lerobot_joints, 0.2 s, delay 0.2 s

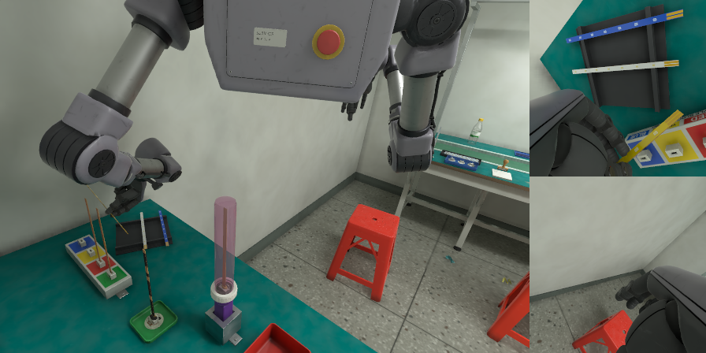R joints 18 16 125 -164 104 -170, 479 -200 416, 0 0 -100, 100 0 0, 96, tips 15 -12 123, 26 105 124, 5 106 125, -16 106 122, -40 102 103. L joints -41 20 108 -16 -79 -5, 88 489 139, -62 61 -49, -68 -11 72, 4, tips 15 -37 124, 21 -57 125, 5 -55 125, -12 -42 56, -28 -39 52. Torso joints 680. Base. Camera -568 -18 643, 89 8 -44, 13 -99 8
{"right_j1.pos": 17.5, "right_j2.pos": 16.4, "right_j3.pos": 124.8, "right_j4.pos": -163.9, "right_j5.pos": 104.0, "right_j6.pos": -170.4, "right_grip.pos": 100, "right_thumb_x.pos": 15.0, "right_thumb_y.pos": -12.0, "right_thumb_z.pos": 123.1, "right_index_x.pos": 25.9, "right_index_y.pos": 105.4, "right_index_z.pos": 124.4, "right_middle_x.pos": 5.0, "right_middle_y.pos": 106.3, "right_middle_z.pos": 125.3, "right_ring_x.pos": -16.1, "right_ring_y.pos": 106.2, "right_ring_z.pos": 121.7, "right_little_x.pos": -39.7, "right_little_y.pos": 102.0, "right_little_z.pos": 103.2, "left_j1.pos": -40.6, "left_j2.pos": 20.5, "left_j3.pos": 107.8, "left_j4.pos": -16.5, "left_j5.pos": -78.6, "left_j6.pos": -4.6, "left_grip.pos": 4, "left_thumb_x.pos": 14.6, "left_thumb_y.pos": -36.8, "left_thumb_z.pos": 123.8, "left_index_x.pos": 21.3, "left_index_y.pos": -56.9, "left_index_z.pos": 125.0, "left_middle_x.pos": 5.0, "left_middle_y.pos": -55.2, "left_middle_z.pos": 125.0, "left_ring_x.pos": -11.7, "left_ring_y.pos": -42.4, "left_ring_z.pos": 56.0, "left_little_x.pos": -27.6, "left_little_y.pos": -39.4, "left_little_z.pos": 51.5, "t1.pos": 679.7, "forward.pos": 0.0, "left.pos": 0.0, "turn_left.pos": 0.0}

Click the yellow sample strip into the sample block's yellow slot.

{"right_j1.pos": 17.6, "right_j2.pos": 16.4, "right_j3.pos": 124.8, "right_j4.pos": -163.9, "right_j5.pos": 104.0, "right_j6.pos": -170.4, "right_grip.pos": 100, "right_thumb_x.pos": 15.0, "right_thumb_y.pos": -12.0, "right_thumb_z.pos": 123.1, "right_index_x.pos": 25.9, "right_index_y.pos": 105.4, "right_index_z.pos": 124.4, "right_middle_x.pos": 5.0, "right_middle_y.pos": 106.3, "right_middle_z.pos": 125.3, "right_ring_x.pos": -16.1, "right_ring_y.pos": 106.2, "right_ring_z.pos": 121.8, "right_little_x.pos": -39.7, "right_little_y.pos": 102.0, "right_little_z.pos": 103.2, "left_j1.pos": -36.6, "left_j2.pos": 15.6, "left_j3.pos": 99.3, "left_j4.pos": -31.9, "left_j5.pos": -83.5, "left_j6.pos": 7.1, "left_grip.pos": 0, "left_thumb_x.pos": 15.7, "left_thumb_y.pos": -48.9, "left_thumb_z.pos": 119.7, "left_index_x.pos": 21.4, "left_index_y.pos": -51.8, "left_index_z.pos": 123.4, "left_middle_x.pos": 5.0, "left_middle_y.pos": -48.9, "left_middle_z.pos": 122.0, "left_ring_x.pos": -11.5, "left_ring_y.pos": -42.0, "left_ring_z.pos": 56.2, "left_little_x.pos": -27.2, "left_little_y.pos": -38.8, "left_little_z.pos": 51.7, "t1.pos": 679.7, "forward.pos": -0.1, "left.pos": -0.1, "turn_left.pos": 0.0}
